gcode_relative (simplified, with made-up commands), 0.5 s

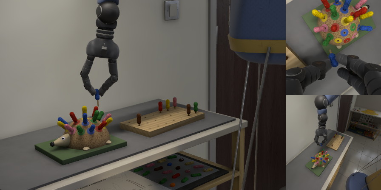R 667 -329 976, 15 12 -98, 93 33 18, 7, tips 0 -14 178, 15 13 178, -15 19 178. Base. Camera 55 1146 1357, 28 -93 -25, -96 -28 -3

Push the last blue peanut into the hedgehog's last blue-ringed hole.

G91 G1 X26.2 Y44.8 Z-14.5 A1.7 B0.9 C0.0 S0.0
